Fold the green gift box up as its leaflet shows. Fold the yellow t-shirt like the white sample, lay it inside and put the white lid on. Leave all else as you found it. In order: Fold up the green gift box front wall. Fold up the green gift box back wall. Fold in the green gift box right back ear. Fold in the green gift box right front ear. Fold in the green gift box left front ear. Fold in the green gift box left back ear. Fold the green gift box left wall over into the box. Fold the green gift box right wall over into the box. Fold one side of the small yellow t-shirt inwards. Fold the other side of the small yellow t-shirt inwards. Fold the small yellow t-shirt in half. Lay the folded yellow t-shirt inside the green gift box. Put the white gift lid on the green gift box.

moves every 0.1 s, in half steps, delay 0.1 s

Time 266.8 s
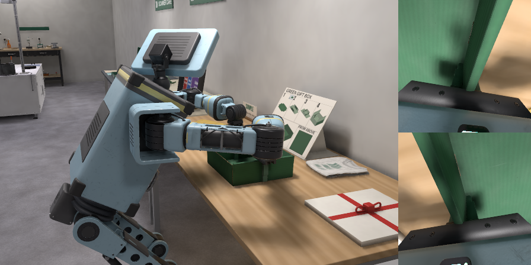C516 R561652602501600498468502595010e551588528 L539651666500600501468499595009e488592723

hold
hold
hold
R502546495
hold
R502544495
hold
hold
hold
hold
R503546497
hold
hold
R502544495
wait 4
R503546497
hold
hold
hold
R502532495493500498534 L497518503508500504535
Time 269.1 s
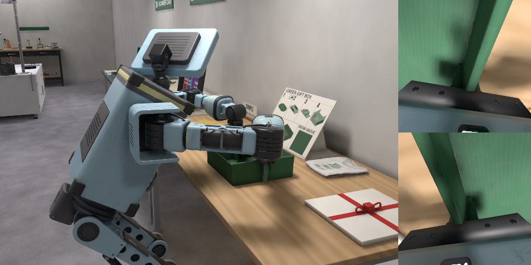C516 R561652602501600498468502595010e551589528 L539651666500600501468499595009e488592723

R502522495 L497514503
R503518497 L496512501
R504514499 L497508499
R502502499 L497496499
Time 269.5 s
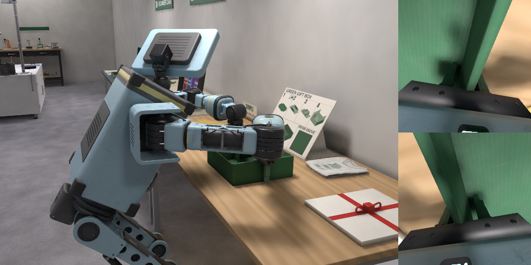C516 R561652602501600496468504595044e551588528 L539651667499600504467496594044e489591723

R502486499500502500500 L497478499501502502500
R503464501 L499456498
R501444502502500499500 L502440499497500499500
R498436501503498501500 L501434497
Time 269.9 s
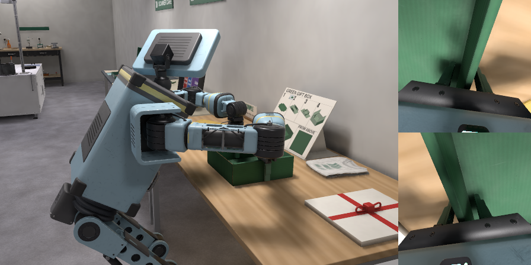C516 R562648602501600496469504595044e551587528 L539646667498600504468496595044e489589723

R498438501503500501500e498468494 L500436500497500499500e497464503
R496442501503500501500e497468492 L501440504496500500500
R492444501503500501500e497470497 L502444512496500500500
R484450502503500501500 L503452526497498499500
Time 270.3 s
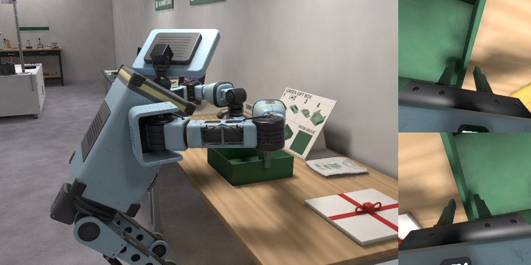C516 R561633602501600499468502595044e550578526 L539630667499600501468499595044e487580724

R473458502503498501500 L504464539
R460466500 L504472550500496500500
R451470501500496500500 L504474558
R445474501 L506478562500496500500
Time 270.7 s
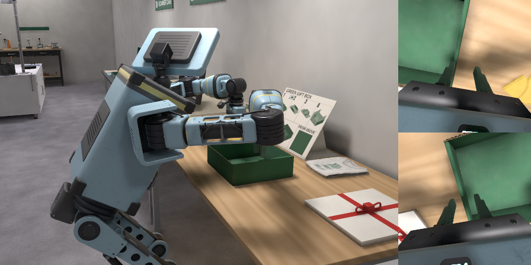C516 R555624602500600500467500595044e550575526 L539622675500600500467500594044e484578727

R445474501498496501500 L506480562
R449478502 L506482557500498500500
R456480501501498502500 L505484549500498500500
R464484501501498502500e497482503 L504486539
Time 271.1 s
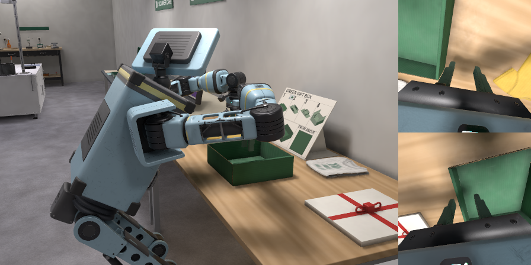C516 R544618603501600499465501594044e550572527 L541617688500600499464500593044e478577732

R477490500500498500500 L502490527502498499500e493492505
R487494500 L501496515e495490504
Le497494499
hold
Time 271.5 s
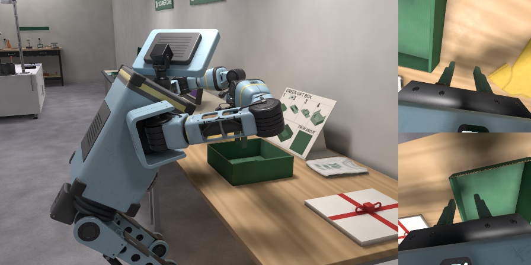C516 R538616603501600500464500593044e549569527 L541615694500600500463500593044e476575733

hold
R500502500
hold
R498500501
L500502500
hold
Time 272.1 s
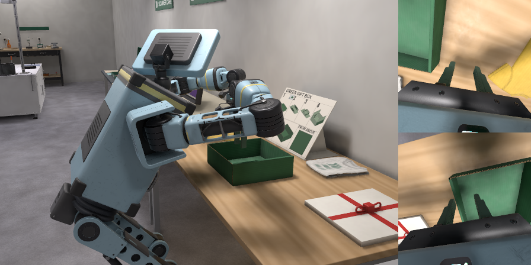C516 R538616603500600500464500593044e549569527 L541615694500600500463500593044e476575733

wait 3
B500502500
B500505500
B500507500
B501509500
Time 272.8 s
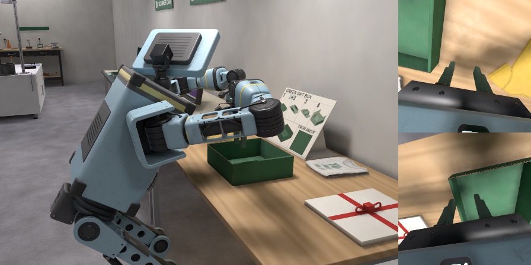C516 R538616604500600500464500593044e549569528 L541615695500600500463500593044e476575734

B501511500
B501513500
B501515500
B501517500
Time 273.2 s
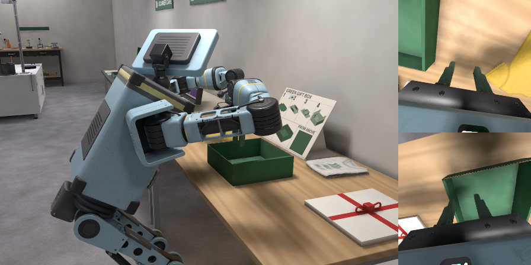C516 R536616609500600500464500593044e547569535 L540615701500600500463500593044e474575740

B501520500
B501522500
B501523500
B501525500
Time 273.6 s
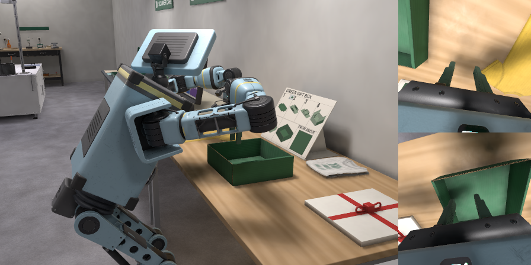C516 R534616617500600500464500593044e545569541 L538615708500600500463500593044e472575747

B501526500
B502528500
B502530500
B502532500
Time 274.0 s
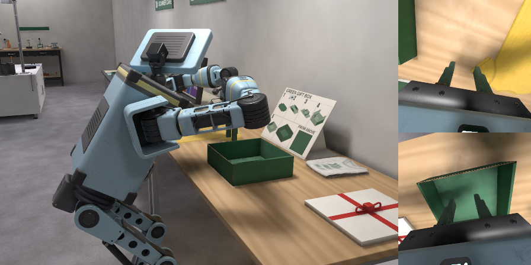C516 R531616628500600500464500593044e542569552 L535615719500600500463500593044e469575758

B502533500
B502534500
B501535500
B502536500
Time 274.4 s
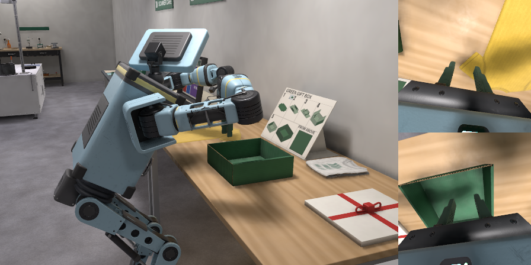C516 R527616642500600500464500593044e539569566 L531615733500600500463500593044e465575772

B502537500
B502537500
B502538500
B502539500
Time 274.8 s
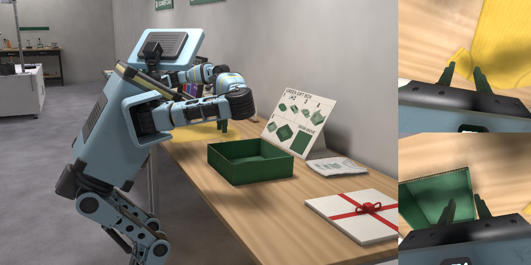C516 R523616658500600500464500593044e534569582 L526615749500600500463500593044e461575788

B502540500
B502540500
B502539500
B502539500
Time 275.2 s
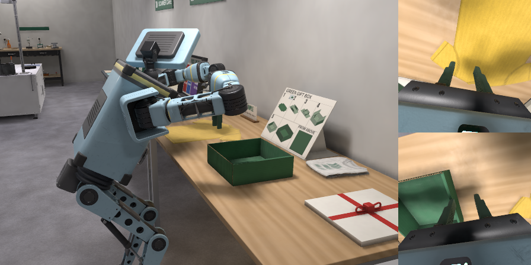C516 R518616675500600500464500593044e529569599 L522615766500600500463500593044e456575805

B502540500
B502540500
B502539501
B502539501
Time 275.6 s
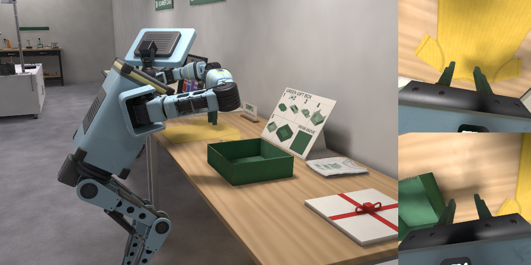C516 R513616694500600500464500593044e524569620 L516615785500600500463500593044e450575826

B502538500
B502537499
B502536500
B502535500
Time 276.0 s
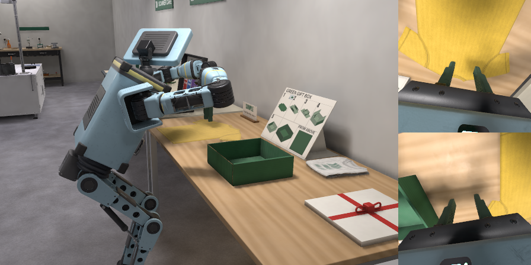C516 R508616710500600500464500593044e519569636 L512615801500600500463500593044e446575842

B502535500
B502534500
B502532500
B502530500
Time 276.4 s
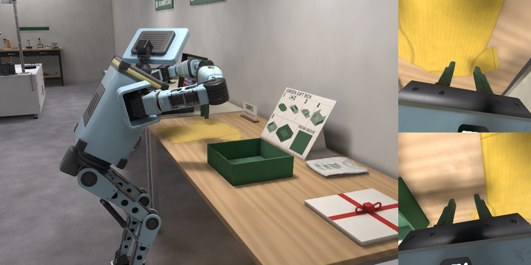C516 R505616723500600500464500593044e516569647 L508615814500600500463500593044e443575853

B502529500
B501527500
B501526500
B501524500
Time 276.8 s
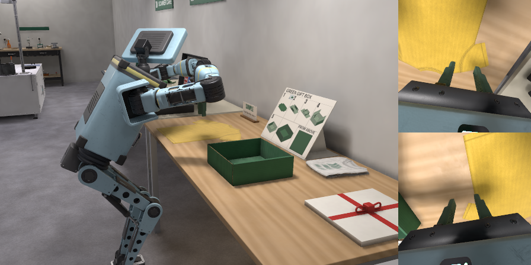C516 R501616735500600500464500593044e513569660 L505615827500600500463500593044e439575865

B501522500
B501520500
B501518500
B501516500
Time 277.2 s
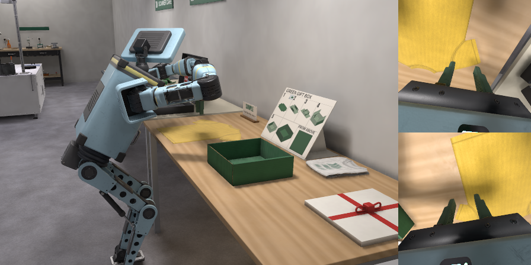C516 R498616746500600500464500593044e509569671 L502615837500600500463500593044e436575877

B501514500
B501512500
B501510500
B500507500
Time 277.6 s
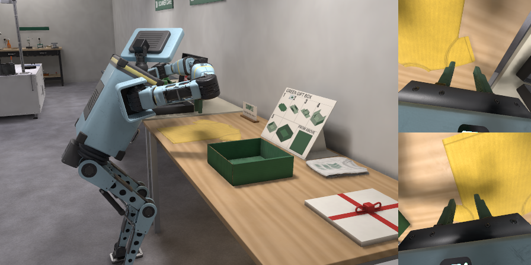C516 R497616751500600500464500593044e508569676 L500615843500600500463500593044e435575882

B500505500
hold
hold
hold
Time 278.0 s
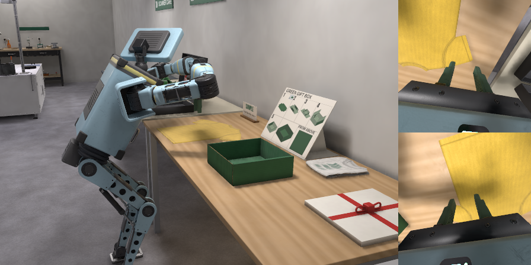C516 R496616753500600500464500593044e508569678 L500615845500600500463500593044e434575883

hold
hold
R485504512500500500492 L501506502500500500492
R470508524 L503514503
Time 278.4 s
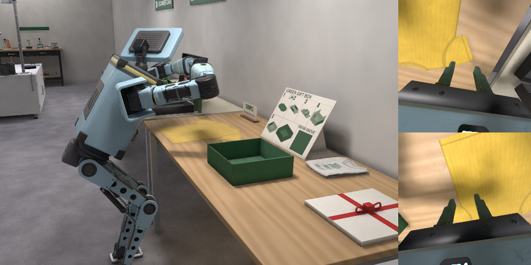C516 R496616753500600500464500593044e508569678 L500615844500600500463500593044e434575883

R456512538 L504522505
R446516545 L507524506
R442518549 L507526506
R441516548 L506528504
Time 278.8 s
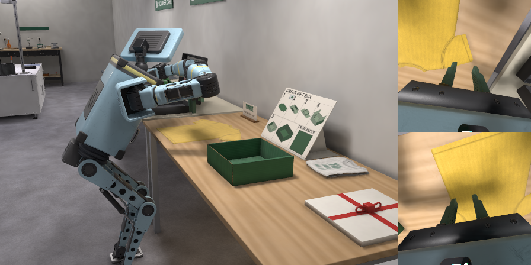C516 R487618761500600500464500593036e509569687 L501619845500600500463500593036e435577883

R441516548 L507526506
R442516549e495496572 L505526507
R442518549e491496574 L504528505
R442518549e488500573 L507526506
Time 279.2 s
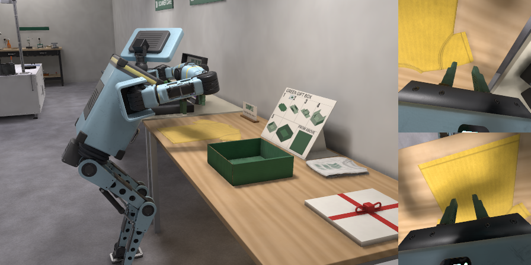C516 R473622773501600500464500593036e509568707 L502626847500600500463500593036e435581883

R441516548e484498572 L507526506
R442514549 L506526504
R442516549 L506526504
R443518547 L504528505
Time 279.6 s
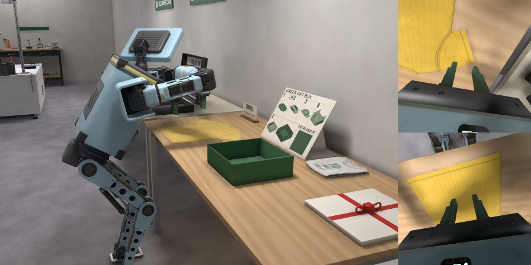C516 R462625783501600500464500593036e506568720 L503631848500600500463500593036e435583883

R445520546 L503528503
R448526545 L503526501
R454536538 L500526500
R463546533 L500528500
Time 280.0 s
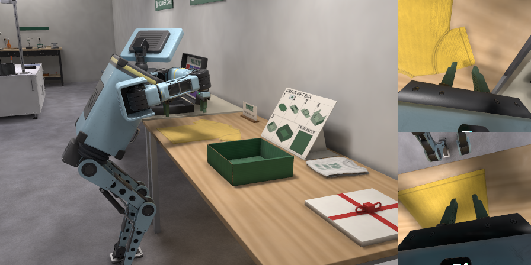C516 R449630793500600500464500593036e499570735 L504637848500600500463500593036e435586883

R472552528 L500526500
R480552520 L500522500
R486544514 L500518500
R491532510 L500512500
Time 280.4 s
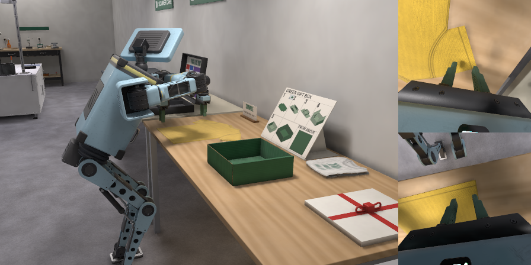C516 R442642800500600500463500593036e494577745 L504643848500600500463500593036e435589883

R493516505e500522504
Re501512502 L500502500e502494499
hold
hold
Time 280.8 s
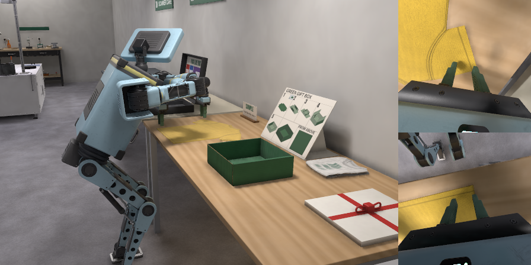C516 R441646801500600500463500593036e494580746 L504645848500600500463500593036e435589883

hold
hold
R504512499 L500512500
R503524497 L500524500
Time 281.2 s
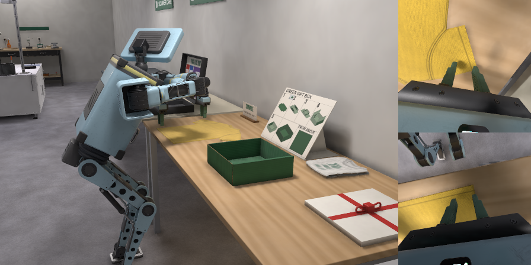C516 R441646801500600500463500593036e494580746 L504645848500600500463500593036e435588883

R502526499 L503526501
R500518500 L503518501
R500510500 L500510500
hold
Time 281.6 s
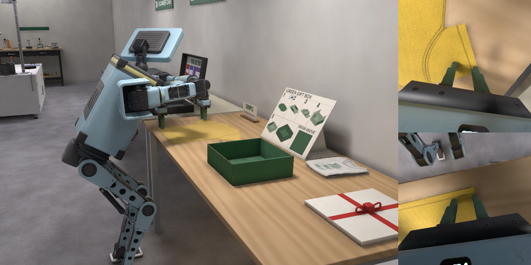C516 R442651800500600500463500593036e494583746 L505650849500600500463500593036e435591883

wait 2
R500502500 L500502500
R500504500 L500504500
R500506500 L500508500
R500506500 L500508500
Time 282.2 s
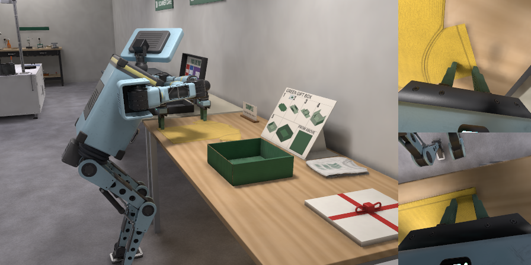C516 R442651800500600500463500593036e494583746 L505650849500600500463500593036e435591883

R500506500 L500506500
R500506500 L500506500
R500508500 L500508500
R500508500 L500510500
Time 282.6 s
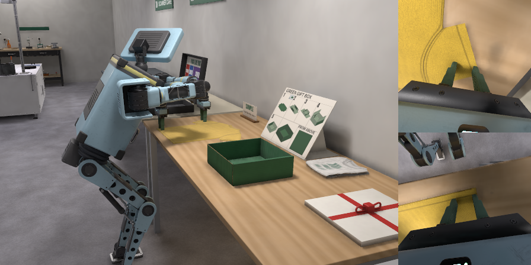C516 R442652800500600500463500593036e494584746 L505651849500600500463500593036e435592883

hold
L500508500
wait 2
R502506499501500502494 L499508498500500500494
R501506497 L501508497
R502506495500500500497 L500508496498500501490
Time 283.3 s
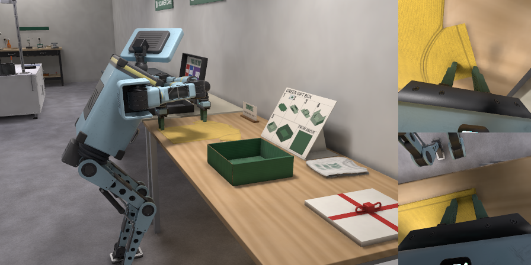C516 R442652800500600500463500593030e494584746 L505651848500600500463500593035e435592883

L500508496
R502506495500500500495 L500508496500500500497
R504506494 L502508495
R504508494500500500497 L502508495498500501496
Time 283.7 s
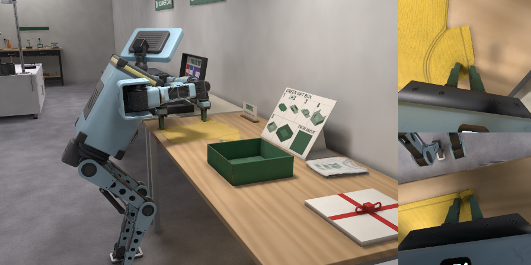C516 R442652799500600500463500593022e495584745 L505651848500600500463500593022e436592882

R502506495 L502508495
R502506495498500501495 L500508496500500500496
R504508492 L500508496
R504506494500500500497 L502508495500500500496
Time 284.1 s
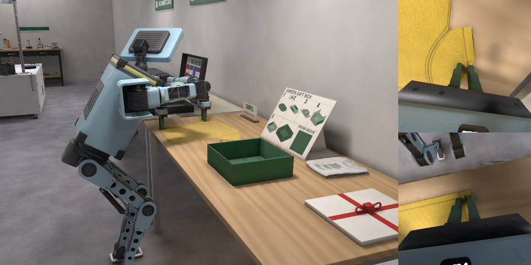C516 R442652798500600500463500593014e495584744 L505651847500600500463500593015e436592882

R504506494 L502508495
R502508495500500500497 L502508495498500501497
R504506492 L502508495
R504508494498500501495 L500508496500500500495
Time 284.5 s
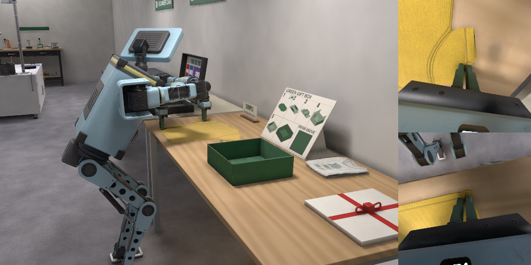C516 R443652798500600500463500593007e496584743 L506651846500600500463500593007e437592882

R502508495 L500508496
R503506497 L500508496
hold
hold
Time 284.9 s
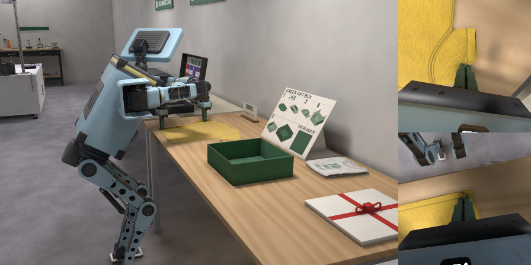C516 R443652797500600500463500593004e496584743 L506651845501600501463500593003e437592881

R501508497
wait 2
R501502497501498502500 L501494497499502503500
R501496497503498501500 L502476495501502502500
R502490495505500502500 L505456492504500500500
R502484495506500504500 L505446485506500500500
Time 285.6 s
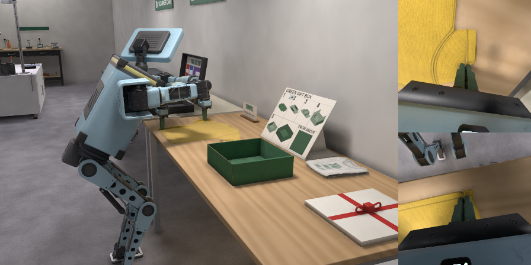C516 R443652796499600502463498593004e497584742 L506648844500600501464499593003e438591881

R502482495507500506500 L507444478507500502500
R502482493506500504500 L511448472507500502500
R503484490506500504500 L515452467506500500500
R505486490506500504500 L517456460506500500500e530470472
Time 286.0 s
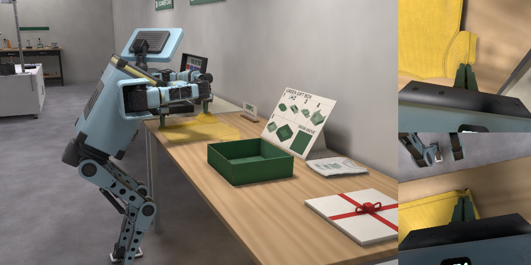C516 R444647795495600507463492592004e500583737 L509635838500600507463494593003e444585876

R506488487507500506500 L519460454506500500500e532468467
R505488485507500506500 L520464450506500500500
R505490485506500504500 L523472447508500499500
R505494485506500504500 L523480442508500499500
